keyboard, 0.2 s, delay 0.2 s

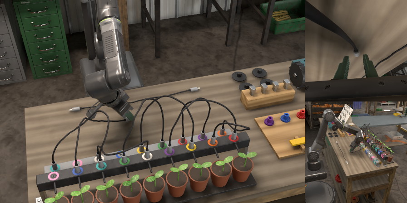R -104 1016 1028, 34 89 30, -67 0 74, 30. Base. Camera 1056, -1 68 73, 100 1 0

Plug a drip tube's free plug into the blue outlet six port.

> f3
